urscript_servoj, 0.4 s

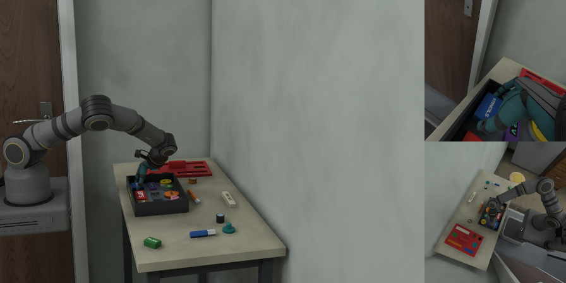R joints 30 58 52 93 -4 59 -69, 410 164 30, -41 -4 -91, -1 100 -4, 37, tips 13 4 105, 13 70 106, 5 38 53. Torso joints 510. Base. Camera 222 -1632 703, 24 93 -28, 97 -24 1
servoj([0.5177, 1.0100, 0.9089, 1.6205, -0.0664, 1.0334, -1.1961])
rq_move(137)
set_thumb([0.013, 0.004, 0.105])
set_index([0.013, 0.070, 0.106])
set_middle([0.005, 0.038, 0.053])
set_torso([0.510])
set_base([0.000, 0.000, 0.0000])

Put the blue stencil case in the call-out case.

servoj([0.5275, 0.9629, 0.9330, 1.6254, -0.0479, 1.0653, -1.1738])
rq_move(118)
set_thumb([0.013, 0.001, 0.105])
set_index([0.013, 0.075, 0.106])
set_middle([0.005, 0.037, 0.053])
